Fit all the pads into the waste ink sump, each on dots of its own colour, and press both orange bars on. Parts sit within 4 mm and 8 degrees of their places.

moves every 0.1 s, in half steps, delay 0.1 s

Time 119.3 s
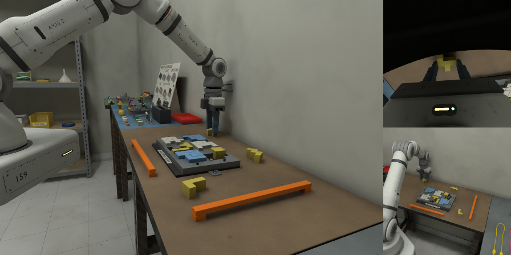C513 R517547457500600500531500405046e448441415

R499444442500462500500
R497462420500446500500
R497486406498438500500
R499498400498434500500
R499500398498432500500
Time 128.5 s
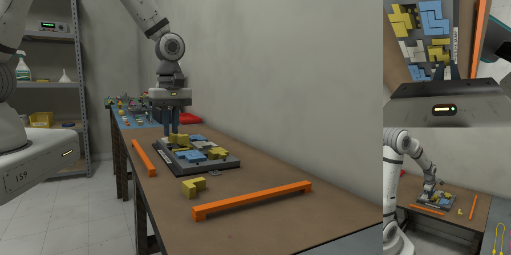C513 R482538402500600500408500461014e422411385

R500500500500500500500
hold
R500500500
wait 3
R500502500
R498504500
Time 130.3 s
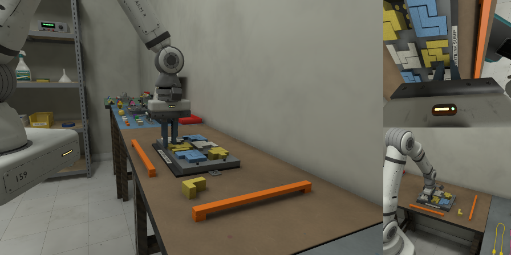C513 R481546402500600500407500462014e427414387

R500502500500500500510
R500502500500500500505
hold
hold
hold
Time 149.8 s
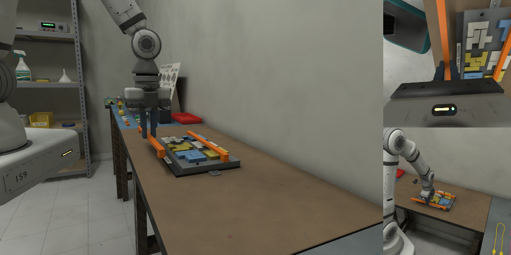C513 R470536394500600500592500540013e412406381

R596512519
R574522515500502498500
R540520509
R514514504
R502506500
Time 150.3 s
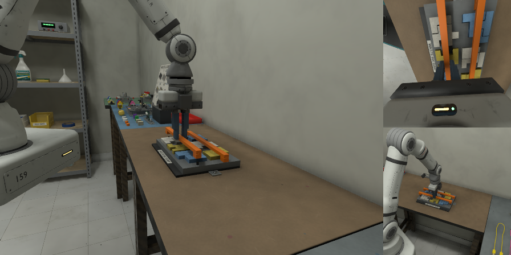C513 R489540398500600500593500538013e427413384

hold
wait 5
R500502500
R500506500
R500510500
R500510500
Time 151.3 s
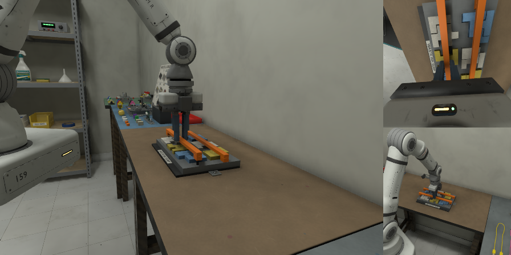C513 R489541398500600500593500538013e428414384

R500510500
R498510500
R498508500
R500506500
hold
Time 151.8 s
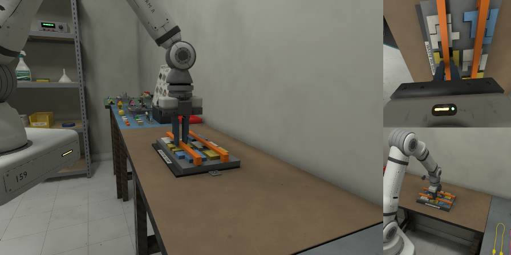C513 R489543398500600500593500538013e430415385

R500502500
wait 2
R500508500
R500516500
R500524500
R500530500
R498530500
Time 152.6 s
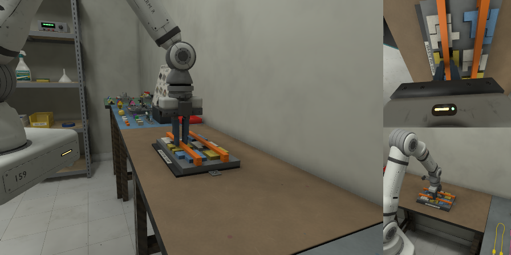C513 R490544398501600500593499538013e430415385

hold
hold
R498520500
R498510500
R498502500
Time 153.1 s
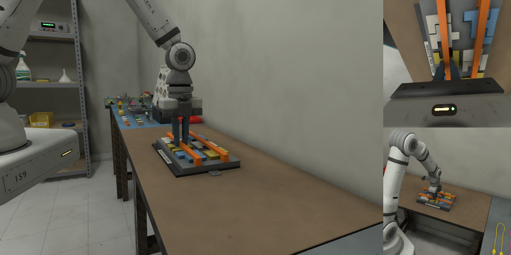C513 R490544398501600500593499538013e430415385

R498496500
hold
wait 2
R498496500500500502510
R498496500500500502507
hold
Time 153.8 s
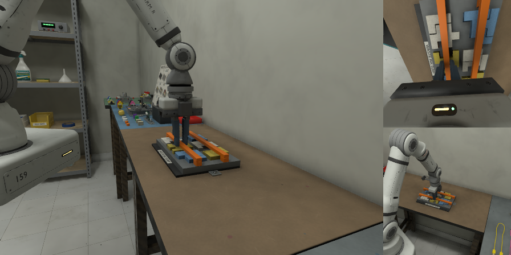C513 R490544398501600500593500538013e430415385

hold
hold
hold
R500490500
R500472500
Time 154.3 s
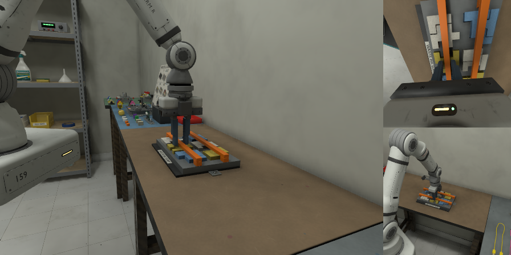C513 R489543398500600500593500538020e430415385

R490446498500500500540
R472424494500500500540
R444420487500500500540
R418434481500500500540
R402448479500500500537
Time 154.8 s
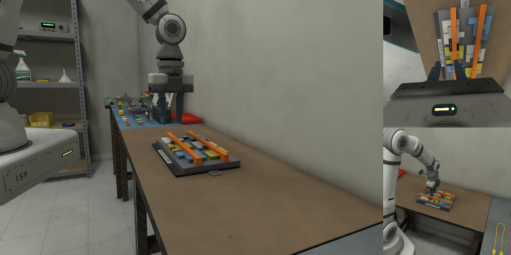C513 R481527396500600500593500538038e416408382

R394458480
R402466479
R416472481
R440482487
R466490494
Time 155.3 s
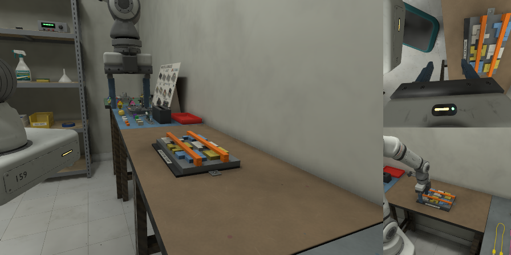C513 R456517391501600500593499538070e386401375

R488496498
hold
hold
R500500500
hold
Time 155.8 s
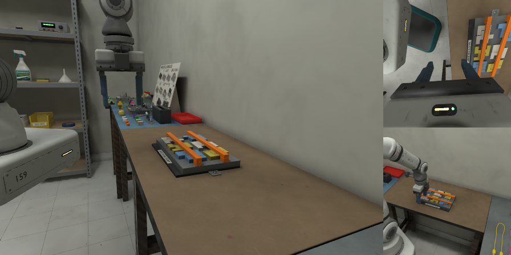C513 R453516390500600500593500538070e381400374

hold
hold
hold
hold
hold
